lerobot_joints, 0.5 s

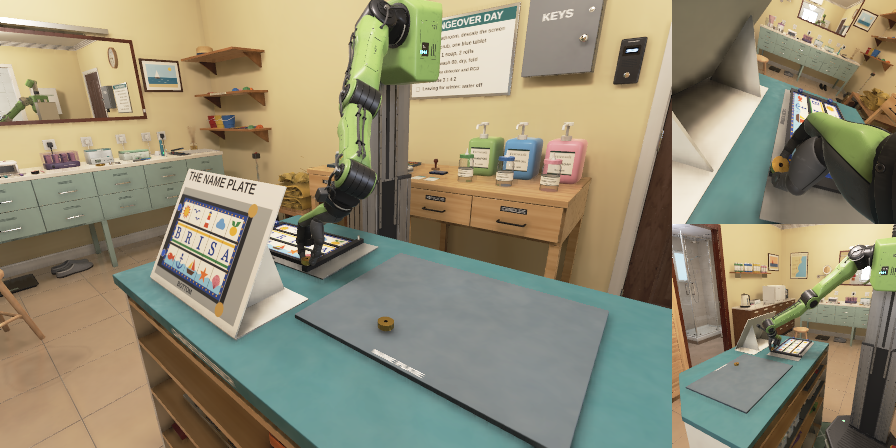R joints 31 34 23 -85 152, 335 -586 38, 4 -23 -97, -99 -11 -2, 11, tips 16 29 124, 16 65 125, 6 45 63, -10 43 56. Torso joints 933. Base. Camera 1005 -930 367, -80 51 -32, 54 84 -3
{"j1.pos": 31.4, "j2.pos": 34.1, "j3.pos": 22.5, "j4.pos": -85.4, "j5.pos": 151.9, "grip.pos": 11, "thumb_x.pos": 15.8, "thumb_y.pos": 29.1, "thumb_z.pos": 124.0, "index_x.pos": 15.9, "index_y.pos": 65.0, "index_z.pos": 125.0, "middle_x.pos": 6.3, "middle_y.pos": 45.1, "middle_z.pos": 62.9, "ring_x.pos": -10.0, "ring_y.pos": 43.3, "ring_z.pos": 56.0, "t1.pos": 932.5, "forward.pos": 0.0, "left.pos": 0.0, "turn_left.pos": 0.0}

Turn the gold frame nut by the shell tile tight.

{"j1.pos": 31.3, "j2.pos": 34.1, "j3.pos": 22.6, "j4.pos": -85.4, "j5.pos": 151.7, "grip.pos": 16, "thumb_x.pos": 15.8, "thumb_y.pos": 25.2, "thumb_z.pos": 124.2, "index_x.pos": 15.5, "index_y.pos": 68.7, "index_z.pos": 125.2, "middle_x.pos": 6.3, "middle_y.pos": 44.9, "middle_z.pos": 62.8, "ring_x.pos": -9.9, "ring_y.pos": 42.4, "ring_z.pos": 56.5, "t1.pos": 932.6, "forward.pos": 0.0, "left.pos": 0.0, "turn_left.pos": 0.0}
